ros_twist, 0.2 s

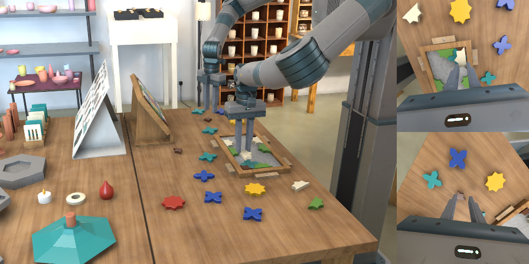R 432 -350 59, 0 0 -100, -53 85 0, 35. L 439 96 74, 0 0 -100, 100 2 0, 23. Base. Camera 893 1299 683, -22 -89 -40, -97 24 1

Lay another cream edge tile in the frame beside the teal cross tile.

right_twist: {linear: {x: 0.002, y: -0.006, z: -0.026}, angular: {x: 0.00, y: 0.00, z: 0.00}}
right_gripper: {position: 0.035}
left_twist: {linear: {x: 0.011, y: -0.093, z: -0.032}, angular: {x: -0.01, y: 0.01, z: -0.02}}
left_gripper: {position: 0.000}
cmd_vel: {linear: {x: 0.000, y: 0.000}, angular: {z: 0.00}}
